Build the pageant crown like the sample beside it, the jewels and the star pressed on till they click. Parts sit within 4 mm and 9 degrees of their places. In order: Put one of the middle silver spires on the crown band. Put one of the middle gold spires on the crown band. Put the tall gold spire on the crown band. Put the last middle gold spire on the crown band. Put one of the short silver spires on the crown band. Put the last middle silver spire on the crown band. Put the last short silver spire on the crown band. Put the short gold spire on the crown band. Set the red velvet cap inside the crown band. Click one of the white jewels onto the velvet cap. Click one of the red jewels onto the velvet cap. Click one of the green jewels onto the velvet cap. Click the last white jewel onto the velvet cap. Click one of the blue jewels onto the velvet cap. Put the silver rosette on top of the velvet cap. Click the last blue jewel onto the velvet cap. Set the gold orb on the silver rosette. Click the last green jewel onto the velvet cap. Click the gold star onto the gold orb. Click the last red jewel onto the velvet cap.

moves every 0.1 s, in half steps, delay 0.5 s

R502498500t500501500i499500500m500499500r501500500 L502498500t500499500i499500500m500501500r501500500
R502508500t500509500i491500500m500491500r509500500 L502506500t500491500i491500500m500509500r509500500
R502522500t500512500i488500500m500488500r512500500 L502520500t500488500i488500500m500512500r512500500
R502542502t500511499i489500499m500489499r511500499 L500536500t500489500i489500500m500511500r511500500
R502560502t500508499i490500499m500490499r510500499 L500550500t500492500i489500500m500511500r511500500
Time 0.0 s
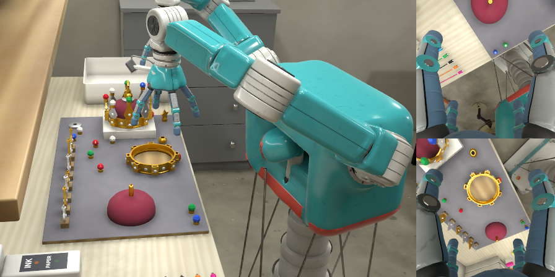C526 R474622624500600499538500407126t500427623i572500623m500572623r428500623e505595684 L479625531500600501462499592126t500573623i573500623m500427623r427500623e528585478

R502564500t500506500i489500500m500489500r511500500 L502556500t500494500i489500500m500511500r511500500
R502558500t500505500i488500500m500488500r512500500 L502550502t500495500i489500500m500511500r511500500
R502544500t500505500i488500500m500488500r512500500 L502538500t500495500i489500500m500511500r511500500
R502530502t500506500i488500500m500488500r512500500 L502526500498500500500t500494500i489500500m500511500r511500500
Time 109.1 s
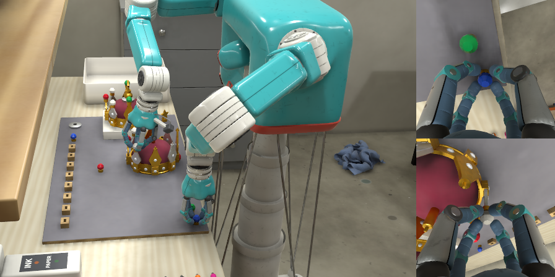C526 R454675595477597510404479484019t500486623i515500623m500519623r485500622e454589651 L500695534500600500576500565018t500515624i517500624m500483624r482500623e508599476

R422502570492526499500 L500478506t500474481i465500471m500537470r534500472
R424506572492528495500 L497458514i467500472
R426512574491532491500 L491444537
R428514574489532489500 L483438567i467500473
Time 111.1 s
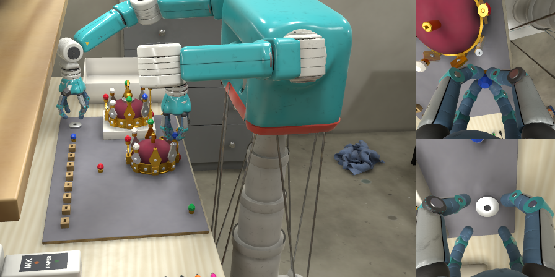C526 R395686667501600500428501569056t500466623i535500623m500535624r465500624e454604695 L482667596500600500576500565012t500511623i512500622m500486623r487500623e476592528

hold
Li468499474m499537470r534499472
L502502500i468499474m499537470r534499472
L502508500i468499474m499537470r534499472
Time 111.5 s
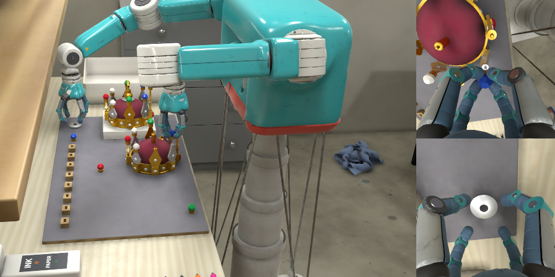C526 R394689668500600500428500570056t500466623i535500623m500535624r465500624e454605694 L481668598500600500576500565012t500511623i512500622m500486623r487500623e476593530

L502512500i468499474m499537470r534499472
L502516500i468499474m499537470r534499472
L502518500i468499474m499537470r534499472
L502516498i468498474m499537470r534499472
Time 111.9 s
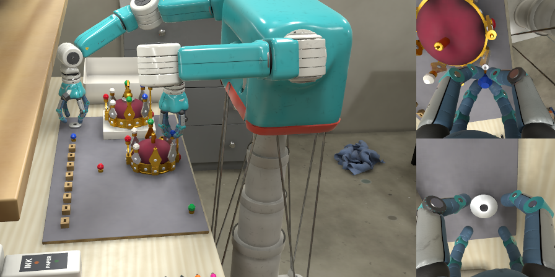C526 R394689668500600500428500570056t500466623i535500623m500535624r465500624e454605695 L481668599500600500576500565012t500511623i512500623m500486623r487500623e476593530

L502512500i468498474m499537470r534498472
L502514500i468498474m499536471r534498472
L502516498i468498474m499536471r534498472
Lt500476482i467500473r534500473
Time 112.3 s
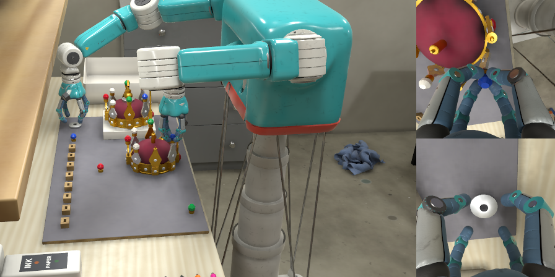C526 R394689668500600500428500570056t500466623i535500623m500535624r465500624e454605695 L481672599500600500576500565012t500511623i512500623m500486623r487500623e476596530

hold
hold
R502510498t500505500i496500500m500494499r506500499 L502506498t500487493i481500489m500521489r519500489
R506522498 L502500498t500500501i499500500m500501500r501500500
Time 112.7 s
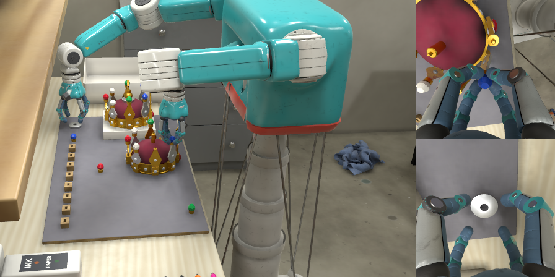C526 R394689668500600500428500570056t500466623i535500623m500535624r465500624e454605694 L481673599500600500576500565012t500511623i512500622m500486623r487500622e476597530

R504524498t500505500i496500500m500495500 L502500498t500501500i501500500m500499500r499500500
R502518500t500505500i496500500m500496500r505500500 Lt500502500i502500500m500498500r498500500
R502508498t500505500i496500500m500496500 Lt500503499i503500499m500497499r497500499
R502500500t500505500i496500500m500495500r504500500 L502496500t500508499i508500499m500493499r493500499
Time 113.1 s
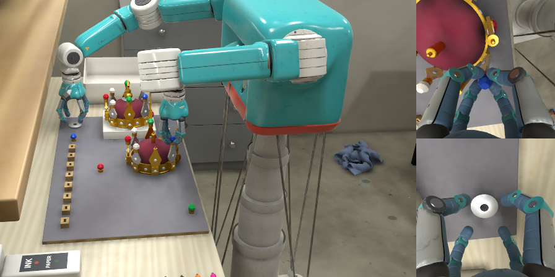C526 R394690668500600500428500570054t500467623i534500623m500534623r466500623e454606694 L481673599500600500576500565012t500511622i512500622m500485623r486500623e476597530

Rt500505500i496500500m500495500r504500500 L502478500t500512500i512500500m500490500r489500500
Rt500499500i496500500m500501500r504500500 L504462494i510500501m500492500r492500501
Rt500499500i496500500m500501500r502500500 L510456473i506500501m500496500
Rt500502499i499500499m500497499 L516460449
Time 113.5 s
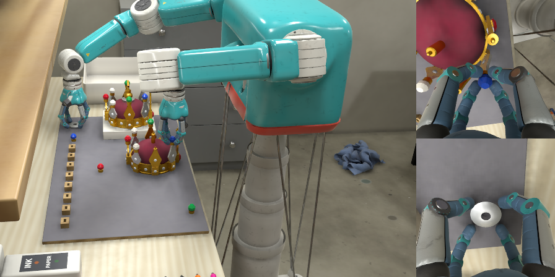C526 R395695668500600500428500570043t500473623i530500623m500529623r472500623e455609693 L481673598500600500576500565018t500514623i515500623m500483624r484500623e476597530

Rt500513496i485500494m500482494r516500494 L522486428
Rt500522489i472500485m500470484r529500484 L525514414
Rt500522488i471500484m500469482r531500482 L527532412
Rt500517491i475500486m500474485r526500485 L525542412
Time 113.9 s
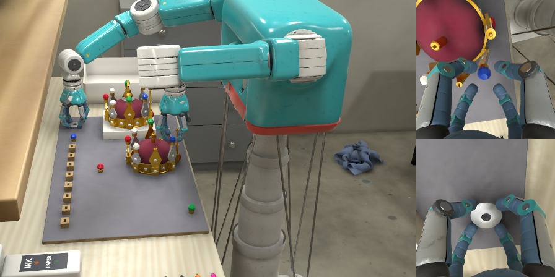C526 R395695668500600500428500570040t500475623i526500623m500527623r474500623e455609693 L481668597500600500576500565037t500525623i525500623m500474623r475500623e476594529

Rt500518490i474500485m500473484r527500484 L525548416e534516429
R502500498i473500484m500472483r528500483 L525550418
R505486490t500519489i472500483m500471482r529500482 L525548418
R510472479t500520488i471500482m500470481r530500481 L525546420
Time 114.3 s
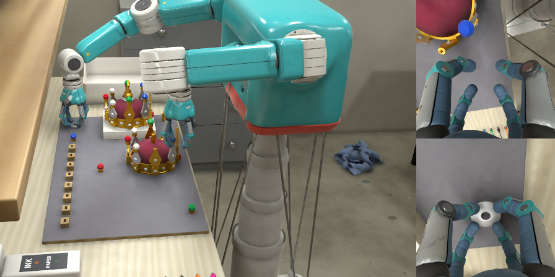C526 R395694668500600500428500570028t500481622i522500622m500522622r478500622e455609693 L486667581500600500576500565039t500526623i526500623m500474623r474500623e479591515

R518460455t500516491i476500487m500475486r525500486 L522538430
R530460432t500515492i477500488m500476487r523500487 L519530443
R539460419500500498500t500518490i474500485m500473484r527500484e489464483 L511522461
R545462417t500520488i471500482m500470481r530500481e488466477 L508516475
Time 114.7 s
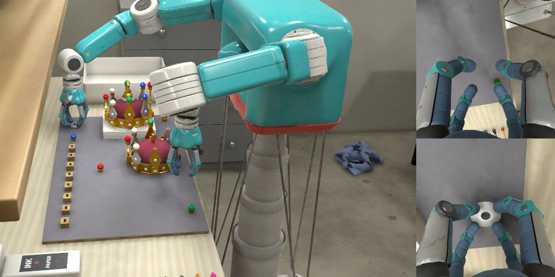C526 R395694668500600500428500570028t500481622i522500622m500522622r478500622e455608693 L491679562500600500576500565039t500526623i526500623m500474623r474500623e487595498

R551462418t500522486i468500479m500467478r533500478e490466477 L505508488
R557460422e492468479
R562460427
R566460429
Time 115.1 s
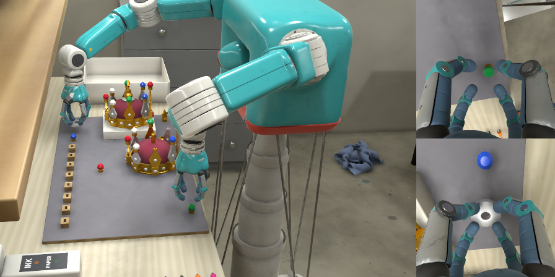C526 R400686654500600500428500570028t500481622i522500622m500522622r478500622e453601692 L496687547500600500576500565039t500526623i526500623m500474623r474500623e498598484

R571462436
R575462440
R581462444
R584464449
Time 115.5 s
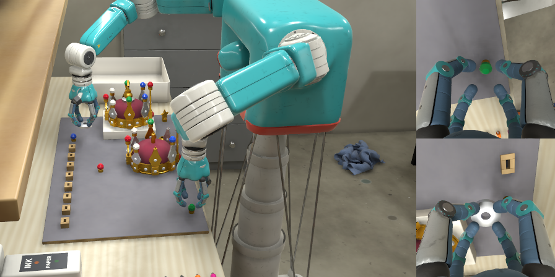C526 R410679638500600500428500570028t500481622i522500622m500522622r478500622e452595689 L496689545500600500576500565039t500526623i526500623m500474623r474500623e499599483

R588468455
R592472459502500498500
R593478467
R594486474
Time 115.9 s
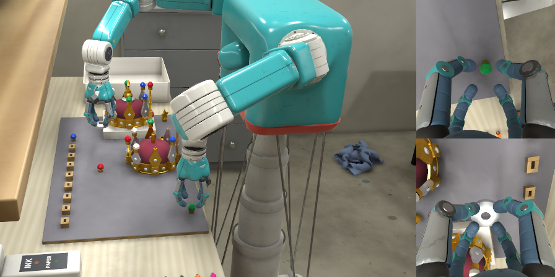C526 R426671624500600500428500570028t500481622i522500622m500522622r478500622e451588685 L496689545500600500576500565039t500526623i526500623m500474623r474500623e499599483

R584496481
R569506488e500496472
R545512494e499504482
R526514498e499512492
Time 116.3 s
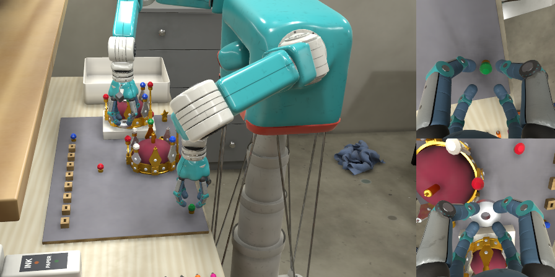C526 R448665613500600500428500570028t500481622i522500622m500522622r478500622e451582678 L496689545500600500576500565039t500526623i526500623m500474623r474500623e499599483

R512510501e498510496
R504502500e500500500
hold
hold
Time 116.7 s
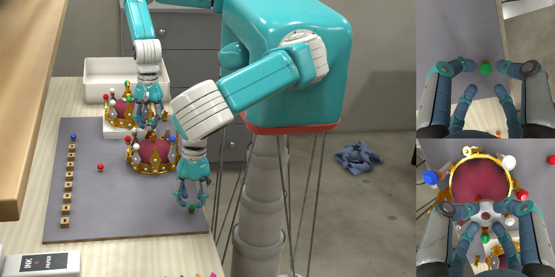C526 R462666609500600500428500570028t500481622i522500622m500522622r478500622e451582673 L496689545500600500576500565039t500526623i526500623m500474623r474500623e499599483

hold
R500500500
R500504500
R502506502
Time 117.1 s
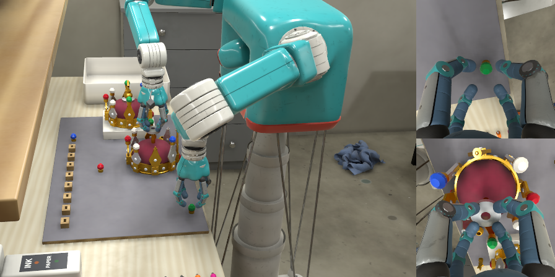C526 R464668609500600500428500570028t500481622i522500622m500522622r478500622e450583672 L496689545500600500576500565039t500526623i526500623m500474623r474500623e499598483

R502506502
R502508500
R502508498
R502506500
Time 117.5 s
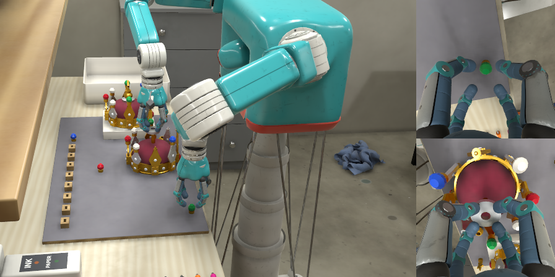C526 R463668609500600500428500570028t500481622i522500622m500522622r478500622e450583672 L496689545500600500576500565039t500526623i526500623m500474623r474500623e499599483

R500506500
R500508500
R502508500
R502508500
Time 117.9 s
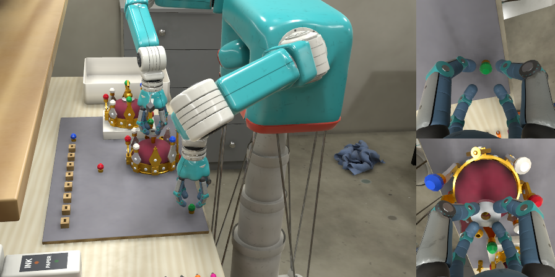C526 R464671609500600500428500570028t500481622i522500622m500522622r478500622e450584672 L496689545500600500576500565039t500526623i526500623m500474623r474500623e499598483

R502508500
R502508500
R502506500
R502506500
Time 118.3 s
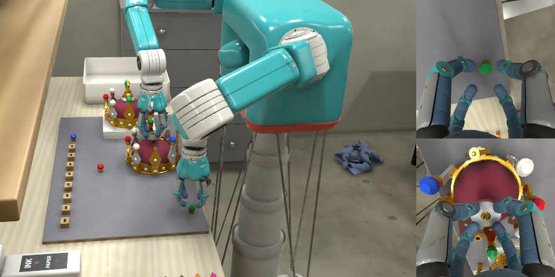C526 R463673609500600500428500570028t500481622i522500622m500522622r478500622e450586671 L496689545500600500576500565039t500526623i526500623m500474623r474500623e499598483

R502508500
R502508500
R502506500
R502506500
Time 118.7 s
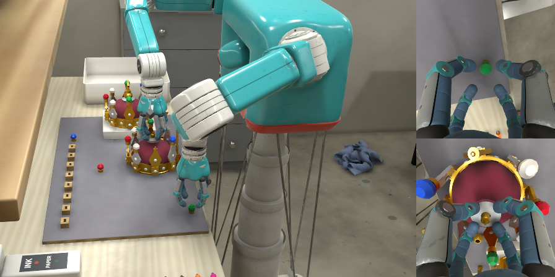C526 R463675609500600500428500570028t500481622i522500622m500522622r478500622e450588671 L496689545500600500576500565039t500526623i526500623m500474623r474500623e499598483

R502496500
R502496502
hold
hold
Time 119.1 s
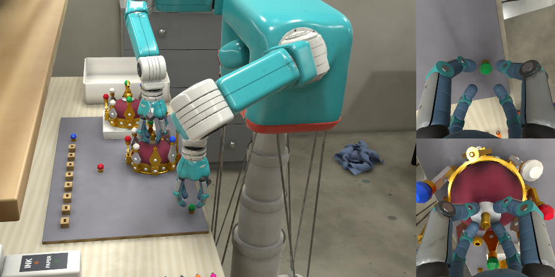C526 R464677609500600500428500570028t500481622i522500622m500522622r478500622e450589671 L496689545500600500576500565039t500526623i526500623m500474623r474500623e499599483

hold
hold
Rt500521487i469500480m500469479r531500479
R500496500t500512493i479500489m500479488r521500488
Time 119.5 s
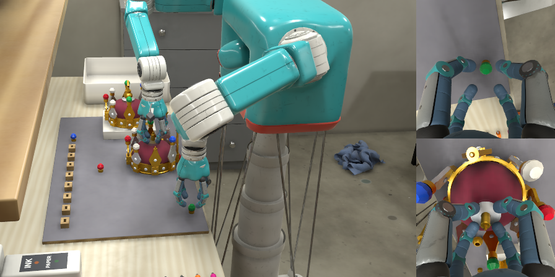C526 R464677609500600500428500570028t500481622i522500622m500522622r478500622e450589671 L496689545500600500576500565039t500526623i526500623m500474623r474500623e499599483

Rt500497499i498500498m500498498r502500498
Rt500488501i509500501m500509501r491500501
R502496500t500487502i511500501m500511501r489500501
R502494500i511500502r489500502
R500478502t500497501i505500501m500505501r495500501
R494458505i501500501
R471446514
R448446526
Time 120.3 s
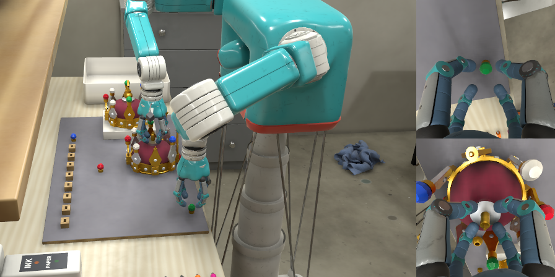C526 R463677609500600500428500570038t500474622i525500622m500525622r475500622e450589671 L496689545500600500576500565039t500526623i526500623m500474623r474500623e499598483

R427466536
R412492543
R410514545
R410524543m500499500
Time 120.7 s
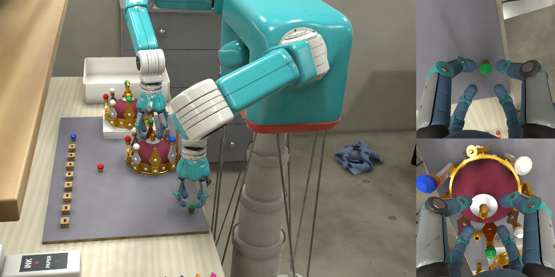C526 R462671610500600500428500570051t500468623i532500623m500532623r468500623e450586672 L496689545500600500576500565039t500526623i526500623m500474623r474500623e499598483

R410534543
R412538541498500502500
R412540541
R416538541
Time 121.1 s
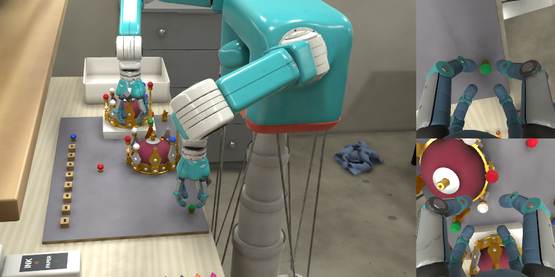C526 R445666618500600500428500570051t500468623i532500623m500532623r468500623e451582682 L496689545500600500576500565039t500526623i526500623m500474623r474500623e499598483

R417538539
R417538539
R427532536
R439524531
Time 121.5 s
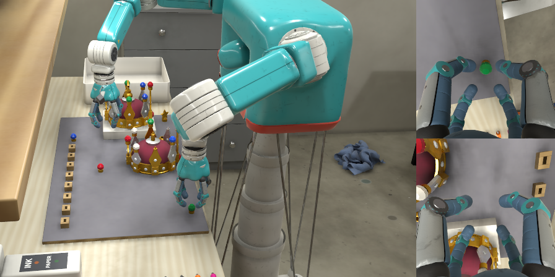C526 R425674628501600500428501570050t500468623i532500623m500532623r468500623e451588687 L496689545500600500576500565039t500526623i526500623m500474623r474500623e499599483

R456518520
R473514512
R488506505
hold
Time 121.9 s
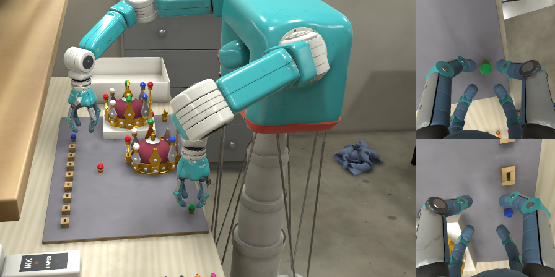C526 R407683637501600500428501570050t500468623i532500623m500532623r468500623e452597685 L496689545500600500576500565039t500526623i526500623m500474623r474500623e499598483

R502498500500500502500
hold
hold
R502510502t500504500i495500500m500496500r505500500e500512504
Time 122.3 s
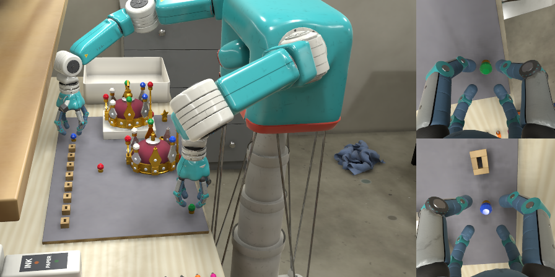C526 R398687641501600500428501570050t500468623i532500623m500532623r468500623e452604680 L496689545500600500576500565039t500526623i526500623m500474623r474500623e499598483

R504522502t500505500m500495500
R504524502t500505500i494500500m500495500r506500500
R502516500t500505500i494500500m500495500r506500500
R504510500t500505500i494500500m500495500r506500500
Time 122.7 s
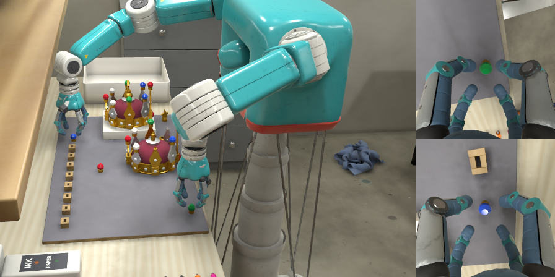C526 R398687642500600500428500570050t500468623i532500623m500532623r468500623e452604680 L496689545500600500576500565039t500526623i526500623m500474623r474500623e499598483

Rt500505500i494500500m500495500r506500500
Rt500505500i494500500m500495500r506500500
Rt500505500i494500500m500495500r506500500
Rt500505500i494500500m500495500r506500500
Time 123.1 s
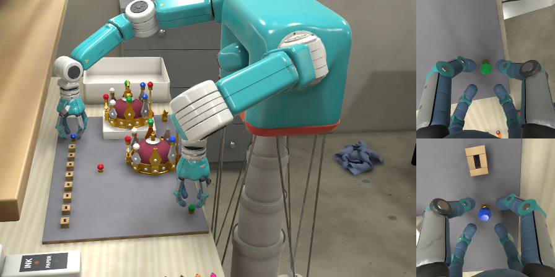C526 R399692642500600500428500570040t500473623i527500623m500527623r473500623e452607680 L496689545500600500576500565039t500526623i526500623m500474623r474500623e499599483

Rt500505500i494500500m500495500r506500500
Rt500505500i494500500m500495500r506500500
Rt500505500i494500500m500495500r506500500
Rt500502500i499500499m500494500r501500499
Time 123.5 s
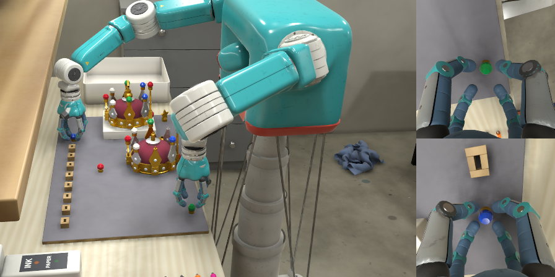C526 R399693642500600500428500570028t500480623i520500624m500521623r480500624e453609679 L496689545500600500576500565039t500526623i526500623m500474623r474500623e499599483

Rt500505497i490500495m500493496r510500495
Rt500515491i476500485m500479487r524500485
R502494500t500524484i466500474m500469476r534500474
R504480498t500525482i464500470m500466473r536500470
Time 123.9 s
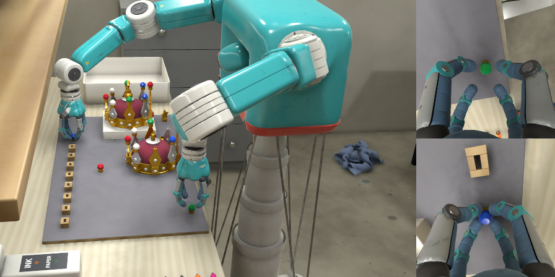C526 R399693642500600500428500570018t500485624i515500624m500516624r485500624e453609679 L496689545500600500576500565039t500526623i526500623m500474623r474500623e499599483

R512462497
R535446493m500467474r535500471
R559440489t500524483i465500471
R578442484
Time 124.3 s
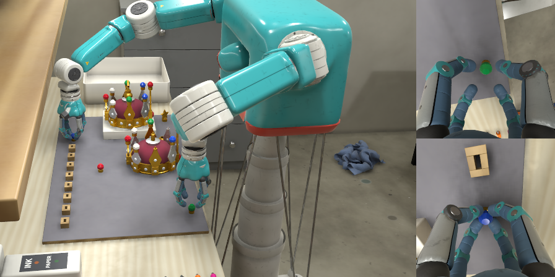C526 R399693642500600500428500570013t500487623i513500623m500513623r487500623e453608679 L496689545500600500576500565039t500526623i526500623m500474623r474500623e499599483

R588448481
R592452479
R594454480
R594456480
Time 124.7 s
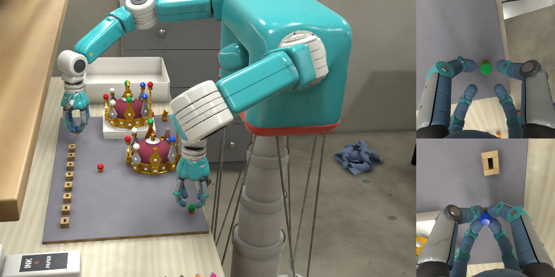C526 R404685641500600500428500570012t500488622i513500623m500513622r487500623e452602684 L496689545500600500576500565039t500526623i526500623m500474623r474500623e499599483

R594456480502500498500
R594458480
R594460480500500498500
R594466482e501470492
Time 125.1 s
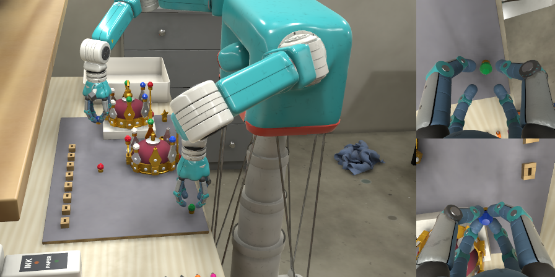C526 R422674636499600500428500570012t500488622i513500623m500513622r487500623e452591693 L496689545500600500576500565039t500526623i526500623m500474623r474500623e499599483

R596470480
R598480478
R594492480500500498500
R578510484
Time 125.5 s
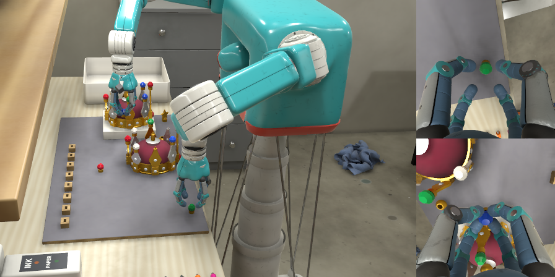C526 R443665631499600500428499570012t500488622i513500623m500513622r487500623e453583696 L496689545500600500576500565039t500526623i526500623m500474623r474500623e499599483

R557524489
R535528493
R516524497
hold
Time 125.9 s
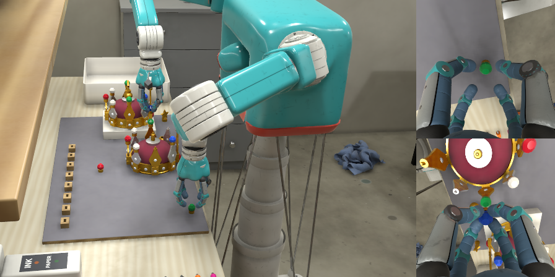C526 R463661626499600500428500570012t500488622i513500623m500513622r487500623e453578692 L496689545500600500576500565039t500526623i526500623m500474623r474500623e499599483

R502502500
hold
hold
R500504500
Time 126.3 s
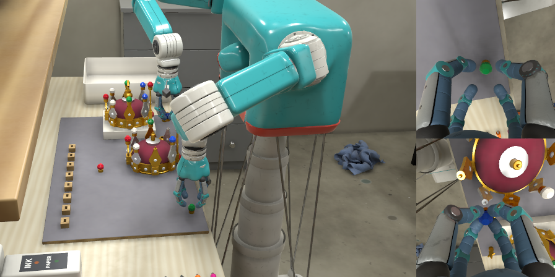C526 R474666624500600500428500570012t500488622i513500623m500513622r487500623e451583686 L496689545500600500576500565039t500526623i526500623m500474623r474500623e499599483

R500510498
R502512498
R502514500
R502514500
R502514500
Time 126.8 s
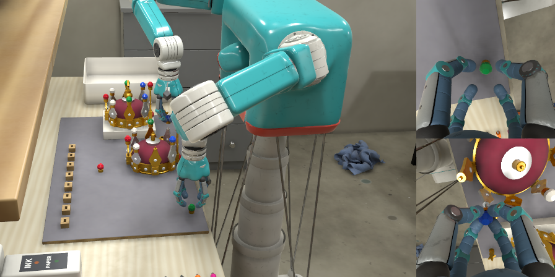C526 R474668624500600500428500570012t500488622i513500623m500513622r487500623e451585685 L496689545500600500576500565039t500526623i526500623m500474623r474500623e499599483

R500512500
R502510500
R502512502
hold
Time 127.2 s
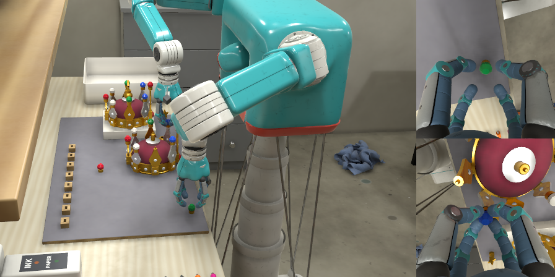C526 R474671624500600500428500570012t500488622i513500623m500513622r487500623e451587685 L496689545500600500576500565039t500526623i526500623m500474623r474500623e499599483

Rm500467474r535500473
hold
R502508502t500519488i472500481m500473482r528500481
R502504502t500507497i489500495m500490495r511500495
